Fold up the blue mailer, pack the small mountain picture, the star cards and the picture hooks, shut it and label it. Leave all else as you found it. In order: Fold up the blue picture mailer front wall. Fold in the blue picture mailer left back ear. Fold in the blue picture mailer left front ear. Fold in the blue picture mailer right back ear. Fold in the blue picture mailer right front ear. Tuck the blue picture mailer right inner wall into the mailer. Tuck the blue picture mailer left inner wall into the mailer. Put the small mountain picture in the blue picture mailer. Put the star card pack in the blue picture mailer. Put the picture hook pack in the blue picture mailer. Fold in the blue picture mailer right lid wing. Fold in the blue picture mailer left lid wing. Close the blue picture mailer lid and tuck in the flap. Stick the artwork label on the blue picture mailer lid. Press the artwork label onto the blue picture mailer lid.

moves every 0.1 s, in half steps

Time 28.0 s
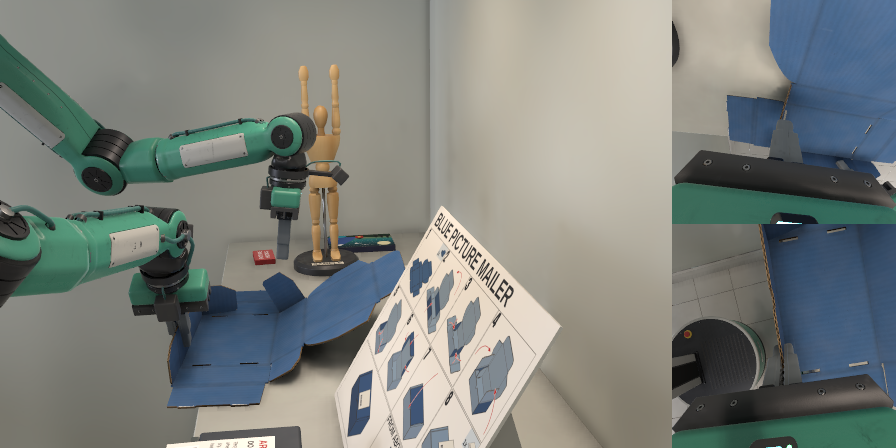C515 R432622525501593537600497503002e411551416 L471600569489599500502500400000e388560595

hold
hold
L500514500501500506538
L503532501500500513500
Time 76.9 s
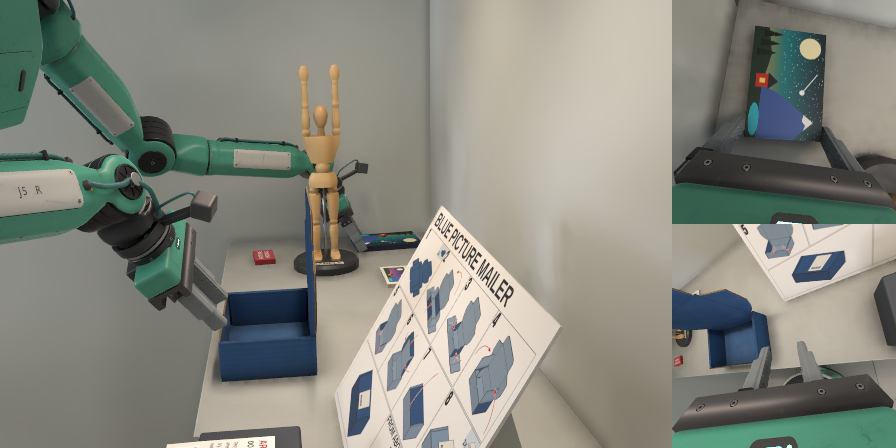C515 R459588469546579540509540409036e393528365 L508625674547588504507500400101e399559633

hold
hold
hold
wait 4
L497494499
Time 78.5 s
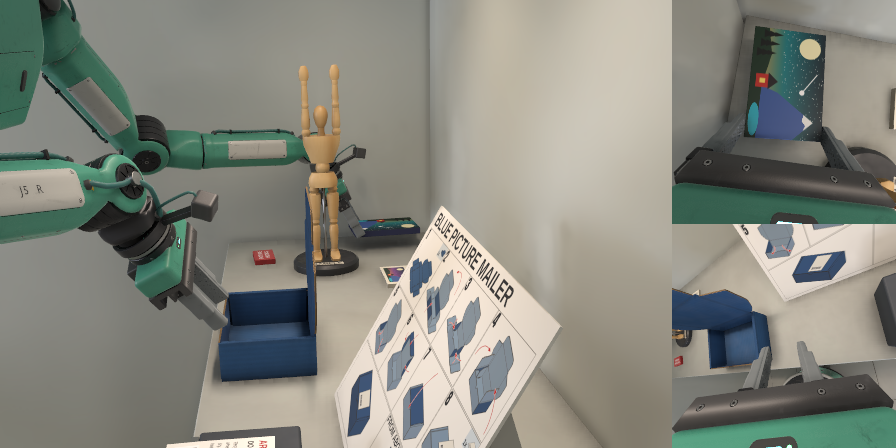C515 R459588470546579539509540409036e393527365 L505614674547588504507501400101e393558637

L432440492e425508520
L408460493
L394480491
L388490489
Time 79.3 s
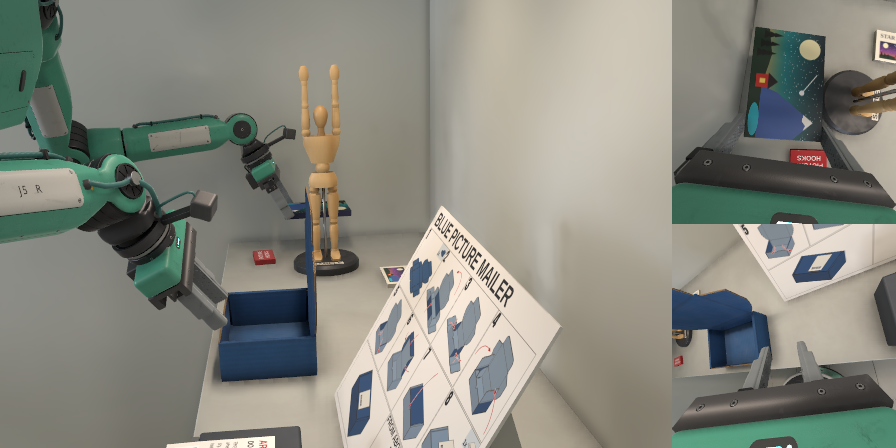C515 R459588470546579539509540409036e393527365 L465603670547588504507501400101e349559640

L400494457498496501500
L414492437500494500500
L435492416500494500500
L455492402500494500500
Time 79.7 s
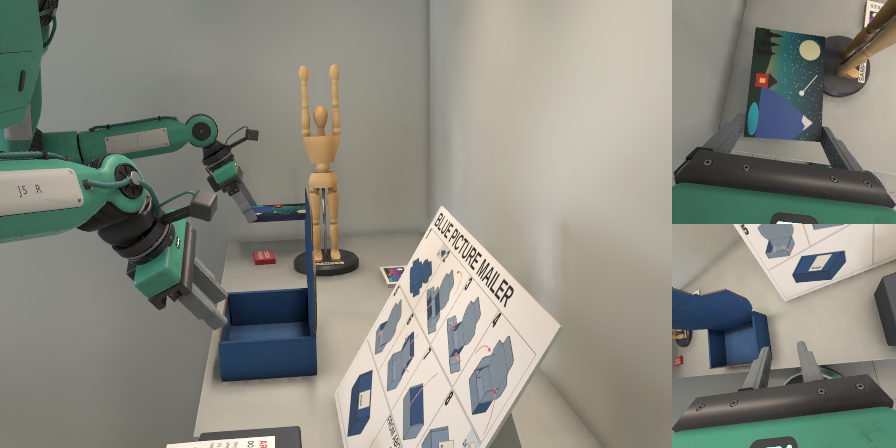C515 R459588470546579539509540409036e393528365 L446602657547588505510500401101e330560632

L472492394500492500500
L478492393500492500500
L483492391e484526443
L487492389498502501500e489524448
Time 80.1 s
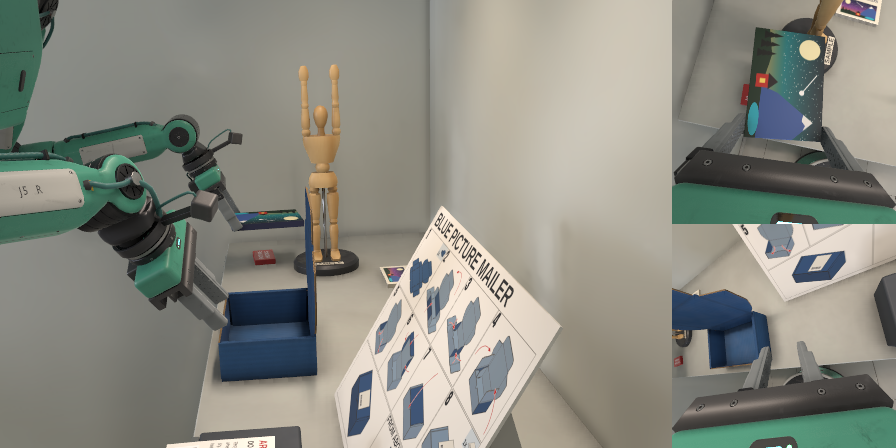C515 R459588469546579539509540409036e393528365 L442601634546588508515501401101e324565620

L491494389498510501500e495518458
L498496388500518500500e499514470
L505496389499526498500
L511496388497532499500
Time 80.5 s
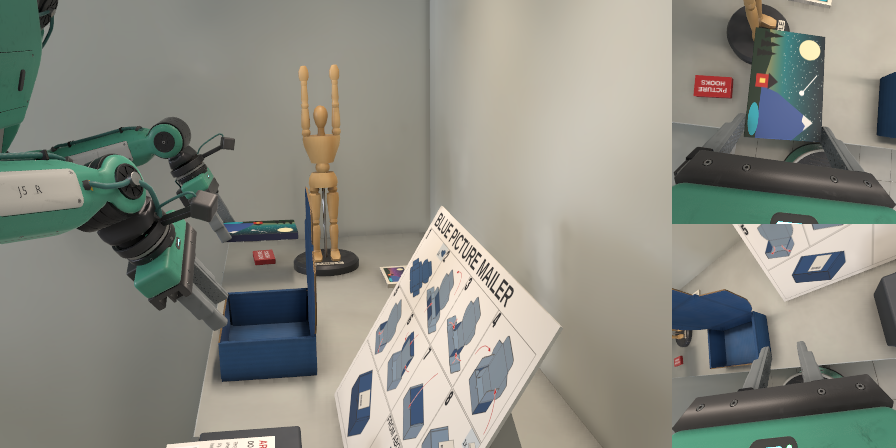C515 R459588469546579540509540409036e393527365 L441600610547588502503501400101e324569613

L516498388498542501500
L522500388500550500500
L526502388499558498500
L529502389497562499500
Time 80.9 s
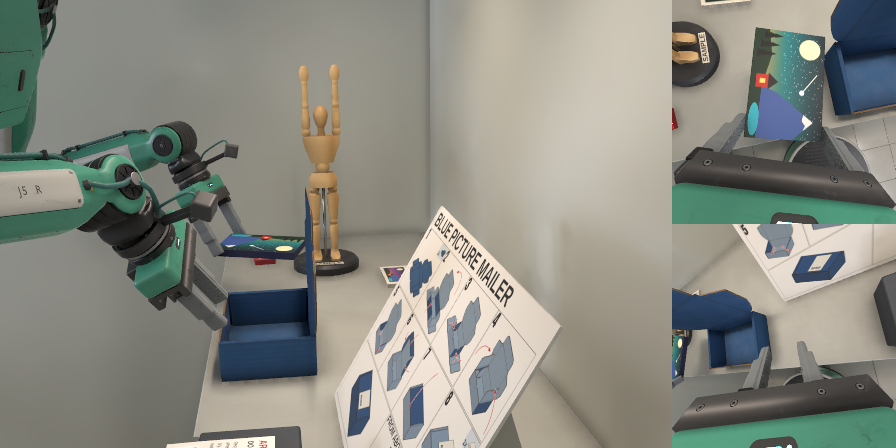C515 R459588469546579539508540409036e393527365 L446600585545588486469501405101e334571617

L530502391498564501500e589514524
L530502391498566501500e599516513
L530502391498568501500e606514505
L530502391498568501500e611514496
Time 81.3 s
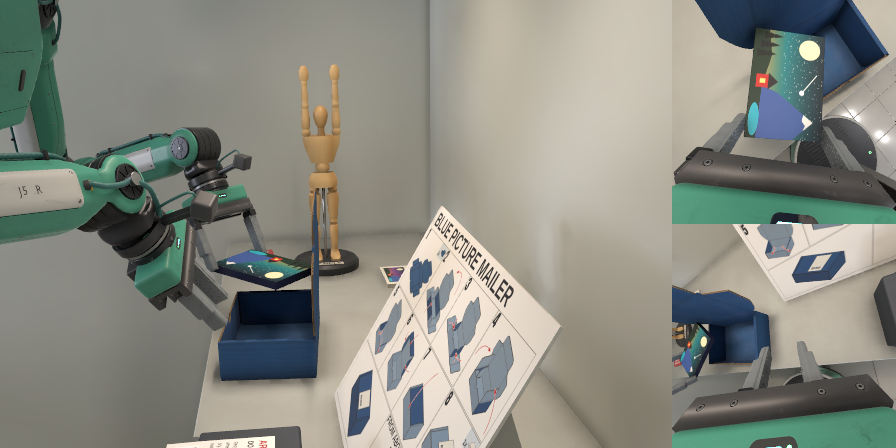C515 R459588469546579539508540409036e393527365 L453601561532589467428500431101e354574620

L529502393497566499500
L529502393497566499500
L527500394498566501500
L527500403500562500500
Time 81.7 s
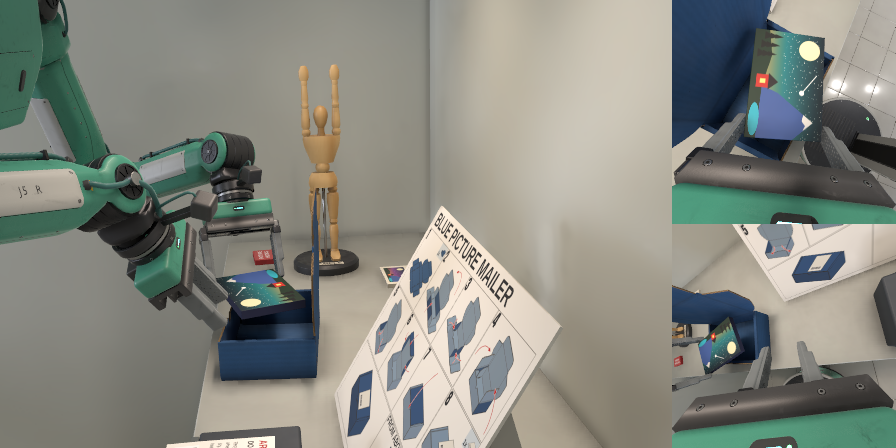C515 R459588469546579539508540409036e393527365 L459602538513589455404500473101e379575615

L517498439499538498500
L506498480497514499500
hold
hold
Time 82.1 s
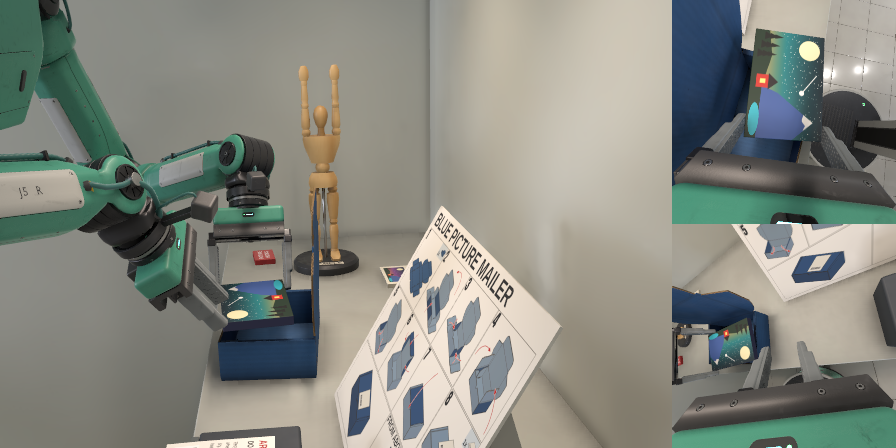C515 R459588469546579540509540409036e393527365 L462602530505588453401500490101e387575612

hold
hold
L501500502
hold
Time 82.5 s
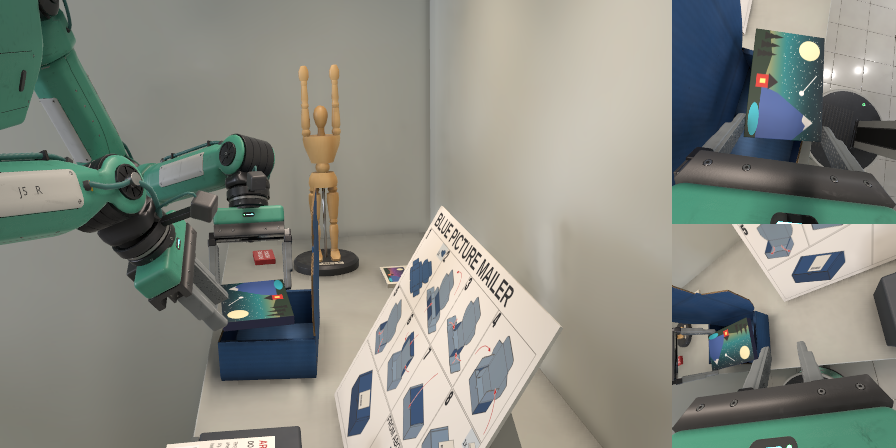C515 R459588469546579540508540409036e393527365 L462602530505588453401500490101e387575612

L499500503500500500500
hold
hold
hold
L510502515500506500500e507498501
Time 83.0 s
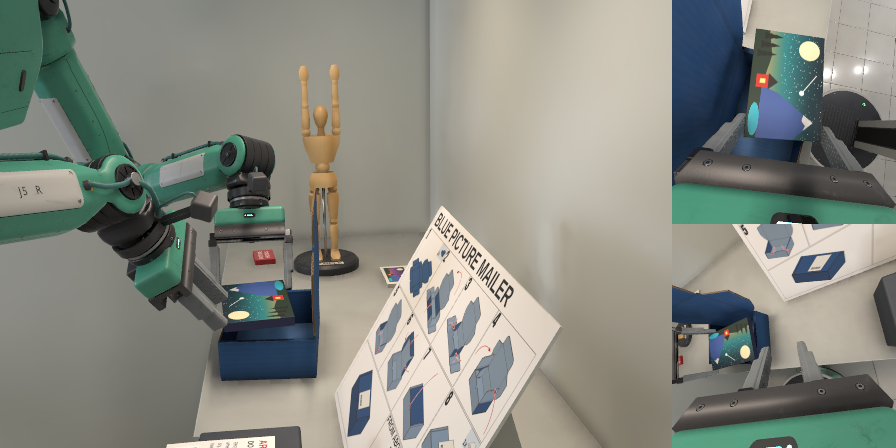C515 R459588469546579540509540409036e393527365 L462602531504588453400500490101e387575612

L519506531500512500500
L524508537500516500500
L524508537500516500500
L524508537500514500500
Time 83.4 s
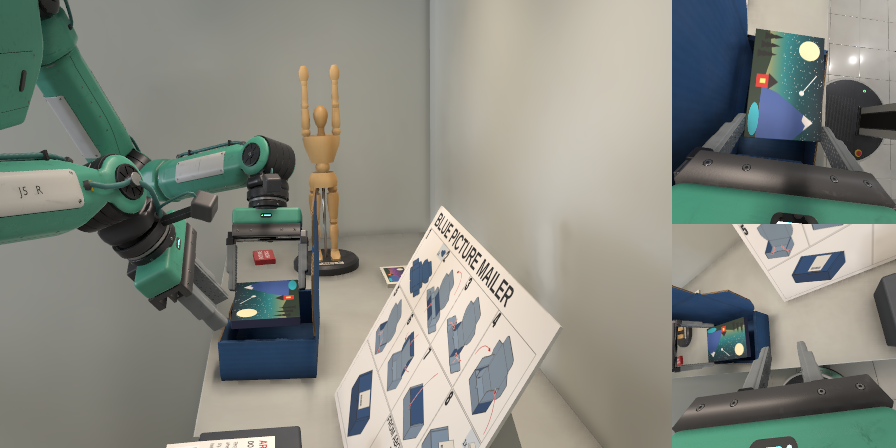C515 R459588469546579540509540409036e393527365 L468604538499589454400500502101e391573615

L523508535499512498500
L513504523499508498500
L504500509
hold
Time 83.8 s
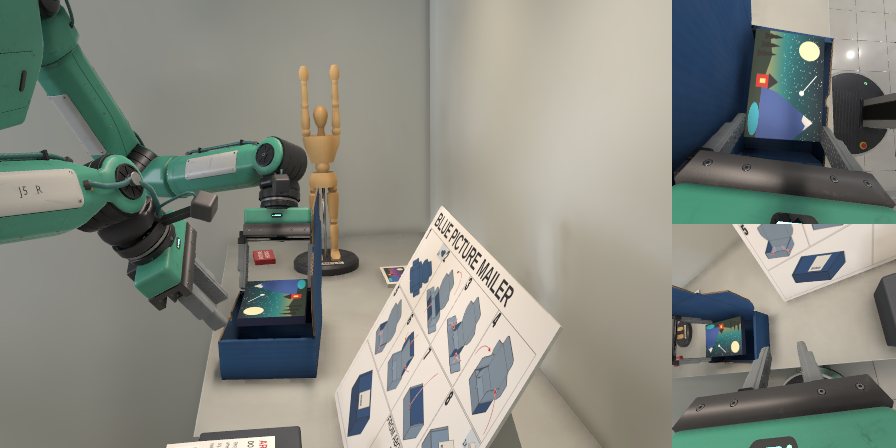C515 R459588469546579540509540409036e393527365 L470605542497588453400500507101e394571617

hold
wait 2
L496498500
hold
hold
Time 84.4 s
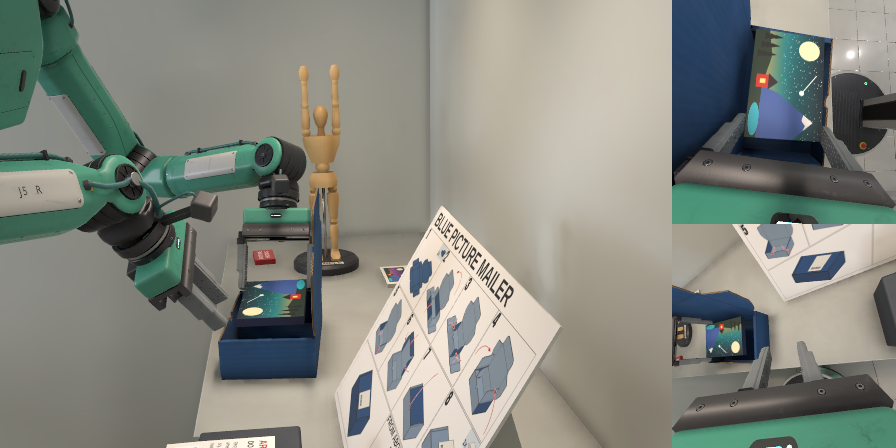C515 R459588469546579540509540409036e393527365 L470605542497588453400500506101e394571617

hold
L496516502
L495534504
L495544503
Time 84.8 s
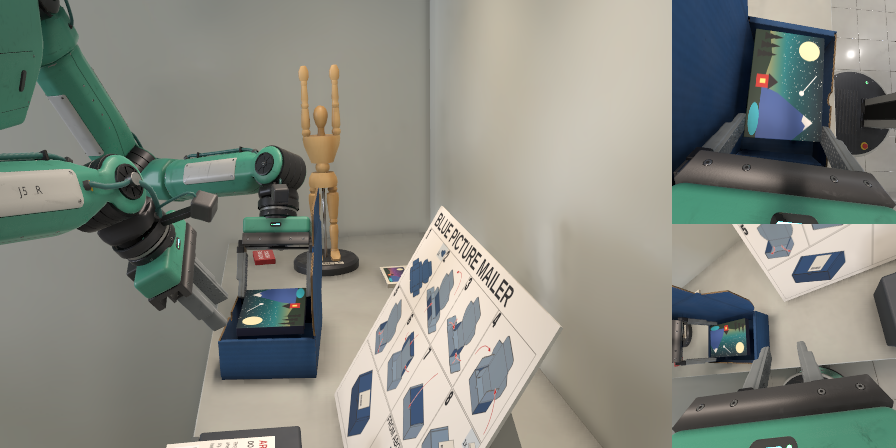C515 R459588469546579540509540409036e393527365 L470610542497588453400500506101e393571617

L496546502
L498550501
L498550501
L498540501
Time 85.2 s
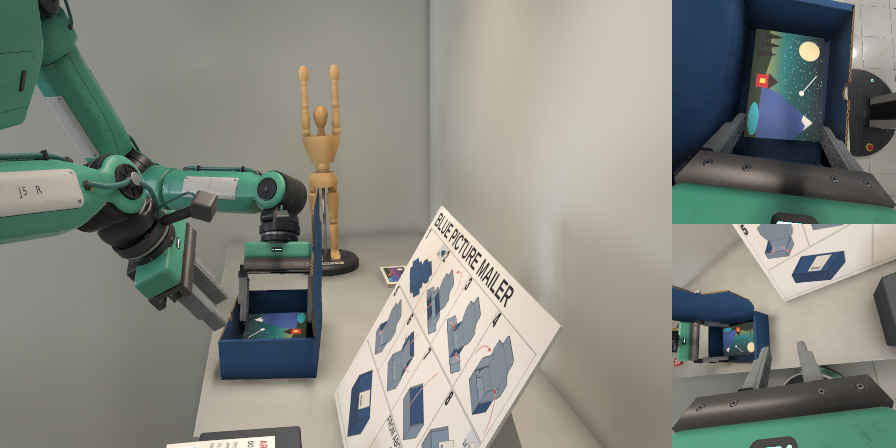C515 R459588469546579540509540409036e393527365 L470621542497588453400500506101e391572616

L498524501
L498512501500500500500
hold
L498500501
